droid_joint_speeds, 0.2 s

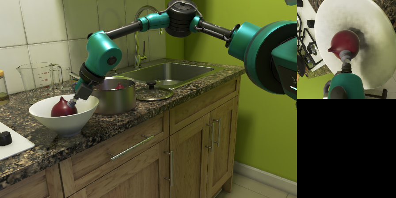R joints -38 145 52 74 -92 50 118, 629 -211 83, 61 -10 -79, -78 -28 -56, 0. Torso joints 406. Camera 445 479 323, -5 -95 -32, -100 6 -3

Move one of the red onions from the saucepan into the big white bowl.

[-0.32, -0.07, 0.28, 0.00, -0.33, 0.05, 0.16, 0.00, 0.007]
